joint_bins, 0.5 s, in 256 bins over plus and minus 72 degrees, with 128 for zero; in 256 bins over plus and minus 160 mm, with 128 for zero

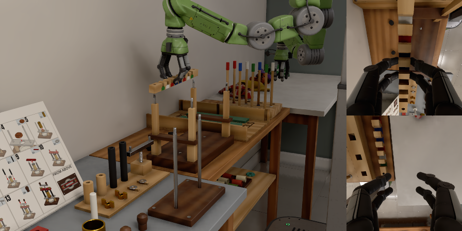R joints 50 4 -3 114 116 153 156, 304 -462 909, 0 0 -100, -1 -100 0, 55, tips 19 -35 147, 18 35 147, -18 35 147, -18 -35 147. L joints 34 -10 72 55 122 151 85, 451 429 1038, 8 -3 -100, -100 0 -8, 17, tips 18 16 146, 18 -17 146, -18 -17 146, -18 17 145. Torso joints 812. Base. Camera -275 1704 1301, 48 -84 -26, -87 -49 -2

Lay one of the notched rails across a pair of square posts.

128 128 128 128 128 128 128 110 128 128 128 128 128 128 128 128 128 128 128 128 128 128 123 132 131 124 131 5 128 128 128 128 128 128 128 128 128 128 128 128 128 128 128 128
